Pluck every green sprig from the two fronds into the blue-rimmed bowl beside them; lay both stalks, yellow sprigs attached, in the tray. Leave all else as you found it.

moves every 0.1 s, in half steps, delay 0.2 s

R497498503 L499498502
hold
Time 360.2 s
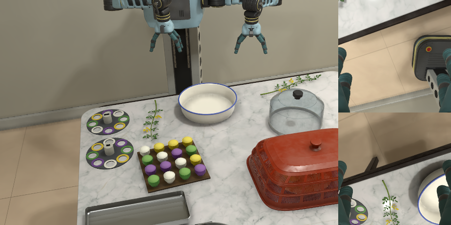C535 R480706678500600500598500482112t519434631i519566631m481566631r481434631e420663724 L576719682500600500402500518112t519566631i519434631m481434631r481566631e611681748

hold
R499500502
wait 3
L497498503
hold
hold
B503500503
B511499511
B523498523
B534498534
R497502495 B543498542
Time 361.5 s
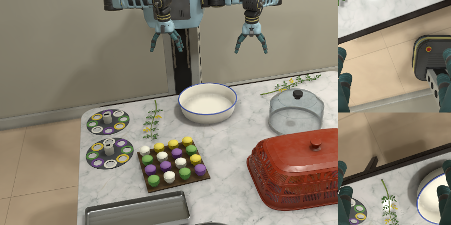C535 R481706677500600500599500484112t519434631i519566631m481566631r481434631e420663722 L577718683500600500401500516112t519566631i519434631m481434631r481566631e611681748

B549498548
B553497553
B555498555
B554498554
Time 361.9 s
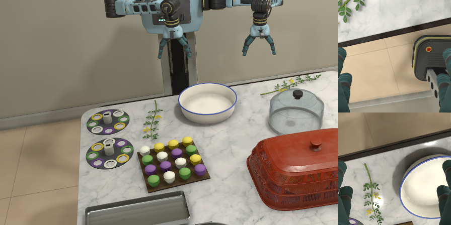C535 R491706659500600500600500495112t519434631i519566631m481566631r481434631e426663697 L586719676500600500400500505112t519566631i519434631m481434631r481566631e613681746

B550498550
B544498544
B536498536
B525498526
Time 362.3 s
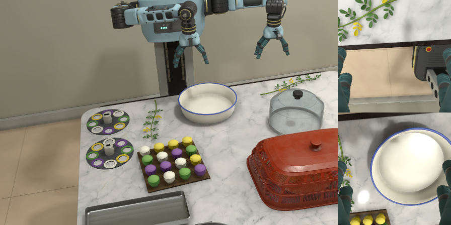C535 R508706638500600500599500511112t519434631i519566631m481566631r481434631e438662666 L599719670500600500401500489112t519566631i519434631m481434631r481566631e615681744

B514499515
hold
hold
hold
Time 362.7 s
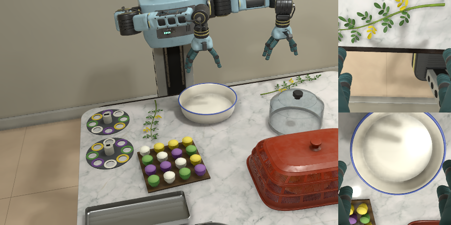C535 R519706629500600500598500519112t519434631i519566631m481566631r481434631e446662651 L607719668500600500402500481112t519566631i519434631m481434631r481566631e616681743

hold
hold
hold
L496498501500506500500
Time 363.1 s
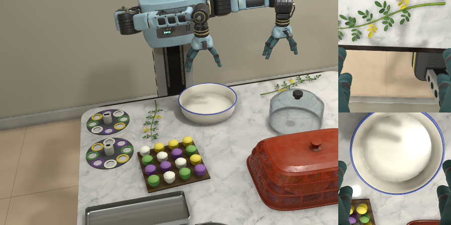C535 R519706630500600500598500519112t519434631i519566631m481566631r481434631e446662651 L607719669500600500402500481112t519566631i519434631m481434631r481566631e616681743

L492496500499518502500
L485496494497532505500
L480494489496548509500
L475494485493564511500
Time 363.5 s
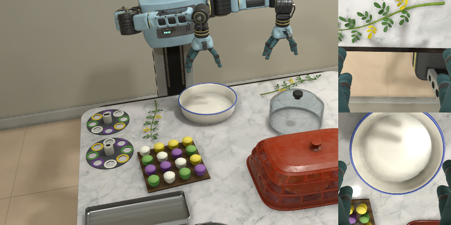C535 R519706629500600500598500519112t519434631i519566631m481566631r481434631e446663651 L606719668499600500401499484112t519566631i519434631m481434631r481566631e616681742

L468492481493580513500
L462492478488592515500
Re500502500 L457492476483604516500e501506480
L453490475476614519500e501508480
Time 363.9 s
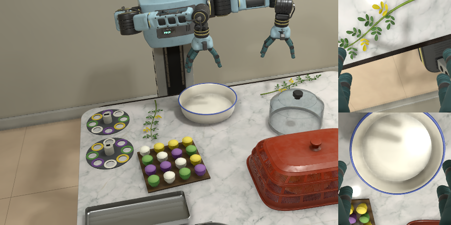C535 R519706629500600500598500519112t519434631i519566631m481566631r481434631e446663651 L602718665492600498404493526112t519566631i519434631m481434631r481566631e616681740

L449490474472620520500e502510478
Re502502501 L446488471465626522500e500512475
L443488473459628522500e502514476
Re504502499 L443486475453628523500e500520477
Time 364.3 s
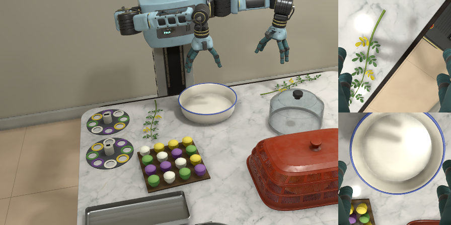C535 R519706629500600500598500519112t519434631i519566631m481566631r481434631e446663651 L595717661480598495436491576112t519566631i519434631m481434631r481566631e616682737

L445484475446624523500e497520479
L448484478442618524500e497522481
L450484479438610523500e496524484
L457482482437600521500e497524487
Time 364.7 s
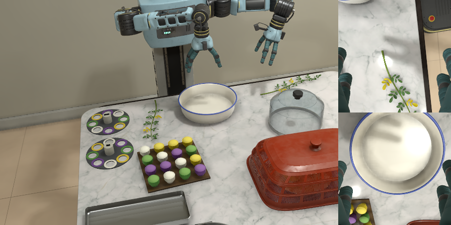C535 R519706629500600500598500519112t519434631i519566631m481566631r481434631e446663651 L585714656462592492506511599112t519566631i519434631m481434631r481566631e616684733

L461482484437590519500e497522487
L468482487440578517500e497524489
L472482488444566516500e497522489
L479484492451554514500e497522495
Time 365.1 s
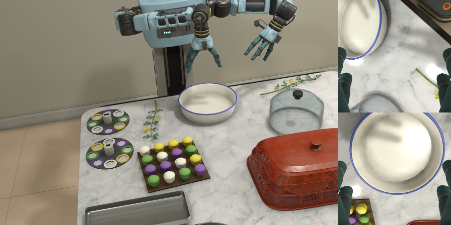C535 R519706629500600500598500519112t519434631i519566631m481566631r481434631e446663651 L577711653445583489557547567112t519566631i519434631m481434631r481566631e616688731

L485488496458542510500
L488490497469530508500
L492494498480520505500
hold
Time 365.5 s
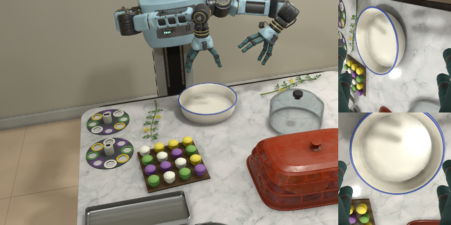C535 R519706629500600500598500519112t519434631i519566631m481566631r481434631e446663651 L573708651433573487569567526112t519566631i519434631m481434631r481566631e615692731

L496498501
hold
hold
hold
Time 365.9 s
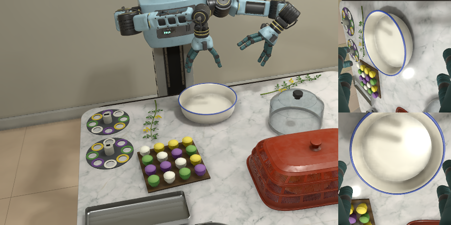C535 R519706629500600500598500519112t519434631i519566631m481566631r481434631e446663651 L572708650430571487569571514112t519566631i519434631m481434631r481566631e615692730

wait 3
L497498503
hold
hold
L497498503
hold
hold
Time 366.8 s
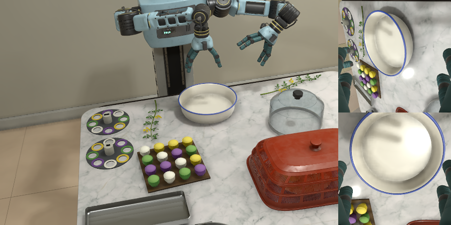C535 R519706629500600500598500519112t519434631i519566631m481566631r481434631e446663651 L572708650431571487569571514112t519566631i519434631m481434631r481566631e615692730

R480508505t500511500i500490500m500490500r500510500
R463520509500502500500t500512500i500488500m500488500r500512500
R437534512t500511500i500489500m500489500r500511500
R420544514500504500500t500510499i500490499m500490499r500510499e419516487
R409552515t500511498i500489499m500489499r500510499e405518492
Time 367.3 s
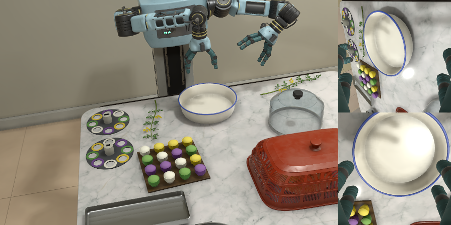C535 R515708630500600500598500519096t519445631i519556632m481556632r481444632e443663650 L572708650430571487569571514112t519566631i519434631m481434631r481566631e615692731

R405556516500504500500t500511493i500489496m500489496r500511496e403518497
R402558518502504501500t500515485i500488488m500488488r500512488
R400558517502504501500t500515483i500483482m500483482r500517482
R400558517502504501500t500512486i500486484m500486484r500514484
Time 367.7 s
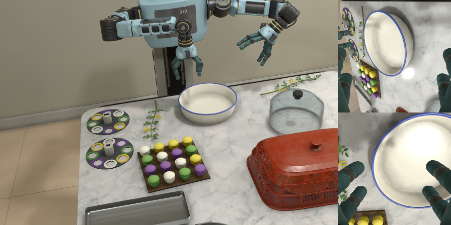C535 R500717632500600499599500517069t519459627i519544629m481544629r481456629e427666648 L572708650430571487569571514112t519566631i519434631m481434631r481566631e615692731

R400556517t500509491i500489488m500489488r500511488
R400556517500504500500t500509496i500491493m500491493r500509493
R402558518499504502500t500509498i500492496m500492496r500508496
R409560517502504501500t500505499i500491498m500491498r500509498
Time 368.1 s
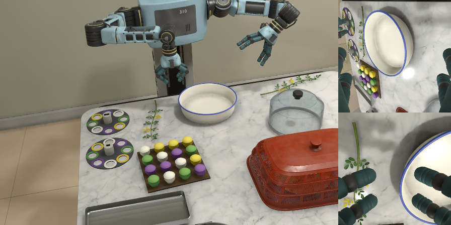C535 R481729635501600499599499514033t519476609i519526611m481526611r481474611e406673652 L572708650430571487569571514112t519566631i519434631m481434631r481566631e615692731

R417564515501504502500i500500499m500500499r500501499e435524535
R437568512t500505498i500496497m500496497r500504497
R456570509t500501500i500498499m500498499r500502499
R476564506500502500500t500503499i500493497m500493497r500507497
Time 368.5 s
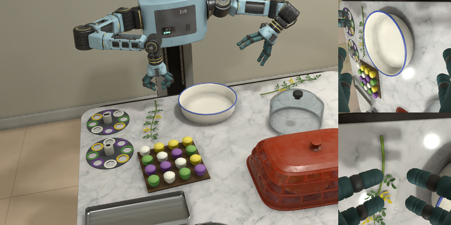C535 R468738638500600500599500512023t519482608i519521609m481521609r481480609e395677657 L571708650430571487569571514112t519566631i519434631m481434631r481566631e615692731

R489554503t500499501i500498501m500498501r500502501
R496534501t500502499i500498499m500498499r500502499
R499516502500500500500t500499501i500501502m500501502r500499502
Rt500499501
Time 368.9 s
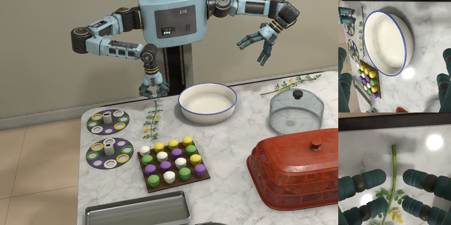C535 R464749638500600500599500511016t519484608i519516607m481516607r481484607e391681659 L571708650431571487569571514112t519566631i519434631m481434631r481566631e615692730

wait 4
R498498501
hold
hold
R498512499
R498526499
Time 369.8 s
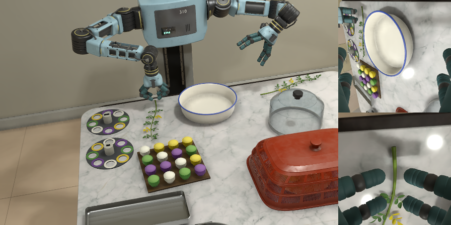C535 R464750638500600500599500511018t519483609i519517609m481517609r481483609e391682659 L571708650431571487569571514112t519566631i519434631m481434631r481566631e615692730

R499540498
R499546498500502500500
R499542498
R498532499
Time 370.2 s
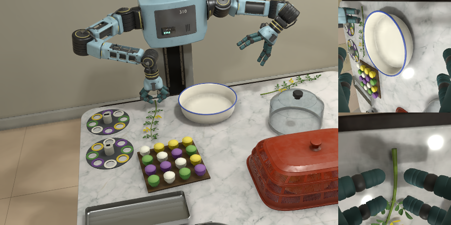C535 R464756638500600500599500511018t519483609i519517609m481517609r481483609e392684659 L571708650431571487569571514112t519566631i519434631m481434631r481566631e615692730

R500522500
R499514502
hold
hold
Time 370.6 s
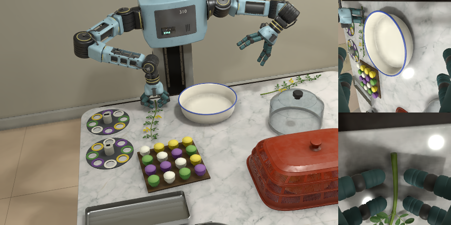C535 R464760638500600500599500510017t519483609i519517609m481517609r481483609e392686658 L571707650431571487569571514112t519566631i519434631m481434631r481566631e615692730

hold
R498502501t500501500i500498500m500498500r500502500
R498498501t500504498i500494497m500494497r500506497
R498496501t500506496i500490494m500490494r500510494
Rt500507496i500490494m500490494r500510494
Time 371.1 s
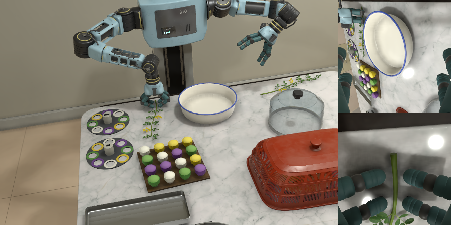C535 R464760638500600500599500510016t519484608i519516608m481516608r481484608e393686658 L572708650430571487569571514112t519566631i519434631m481434631r481566631e615692730

Rt500499503i500503503m500503503r500497503
hold
hold
Rt500504501i500497502m500497502r500503502
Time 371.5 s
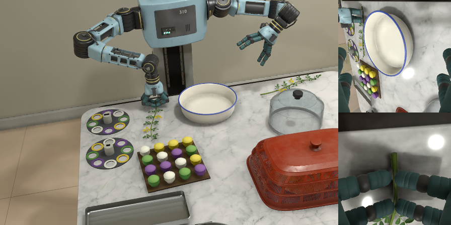C535 R464760638500600500599500510005t519488607i519510606m481510606r481490606e392686658 L572707650431571487569571514112t519566631i519434631m481434631r481566631e615692730

Ri500496501m500496501r500504501
Rt500505500i500495501m500495501r500505501
R499500502t500505500i500495500m500495500r500505500
Rt500505500i500495500m500495500r500505500
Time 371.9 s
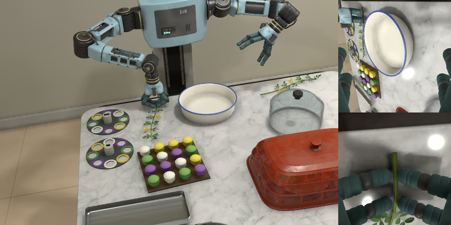C535 R464760638500600500599500510004t519490609i519510609m481510609r481490609e392686658 L572708650431571487569571514112t519566631i519434631m481434631r481566631e615692730

Rt500501498i500498498m500498498r500502498
Rt500502498i500497497m500497497r500503497
Rt500503498i500495497m500496497r500504497
hold
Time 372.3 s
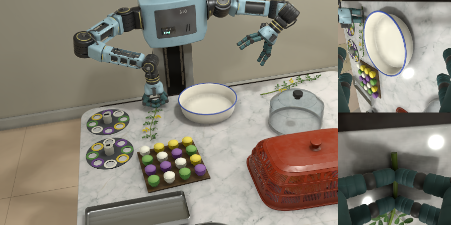C535 R464760638500600500599500510000t519494609i519507609m481506609r481494609e392686658 L571708650431571487569571514112t519566631i519434631m481434631r481566631e615692730

Ri500495497m500495497r500505497
Rt500504498i500494497
Ri500494496m500494496r500506496
hold
Rt500505497i500492495m500493495r500507495
L496498499498500499500t500494500i500506500m500506500r500494500
R498498499t500505496i500491494m500492494r500508494 L487500488496500501500t500488500i500512500m500512500r500488500
R500492500e498490499 L474500474493498502500t500488500i500512500m500512500r500488500
R500474500t500506495i500490492m500491493r500509493e496484501 L459500458491496504500t500489500i500511500m500511500r500489500
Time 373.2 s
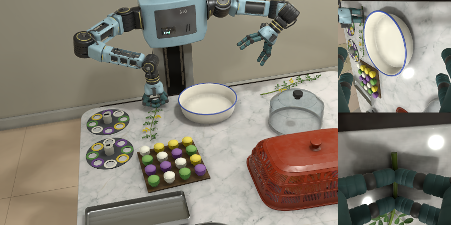C535 R464760638500600500599500510000t519494609i519506609m481506609r481494609e392686658 L571707650431571486569571514109t519562631i519437631m481437631r481563631e615692730

R499450502e495476503 L448500445488496505500t500489500i500511500m500511500r500489500e493514471
R503422503499500498500t500507494i500489491m500490492r500510492e492470506 L441500435486496507500t500489500i500511500m500511500r500489500e481534439
R511402505497498495500e492464506 L434500429486496507500t500489500i500511500m500511500r500489500
R530396510494494490500 L431500426486494507500t500489500i500511500m500511500r500489500
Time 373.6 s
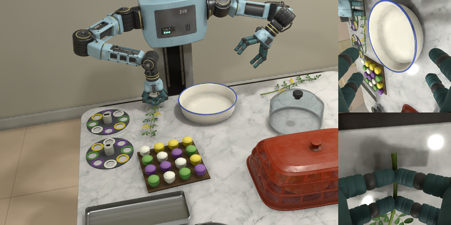C535 R464752638500600500599500510000t519494609i519506609m481506609r481494609e392682659 L563708641429567481567574510076t519545631i519453631m481453631r481547631e614696723

R553404518493492486500 L431500426483494508500t500489500i500511500m500511500r500489500
R578428527491488479500 L431500426483494508500t500488500i500511500m500511500r500489500
R593452531489484472500 L431500426483494508500t500488500i500512500m500512500r500488500
R605476534488482468500e537494479 L431502424484494506500t500488500i500512500m500512500r500488500
